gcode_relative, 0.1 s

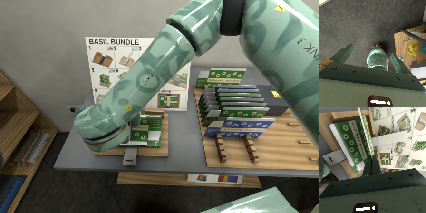R 427 -1 155, 62 -19 -76, 73 -22 64, 2. L 310 586 102, -6 -5 -100, 67 -74 0, 110. Base. Head -15 50. Camera 135 -20 536, 62 -17 -77, -26 -97 0

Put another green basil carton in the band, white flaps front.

T1 G91 G1 X2.1 Y-0.2 Z-3.5 A0.0 B0.0 C0.0 S0.0
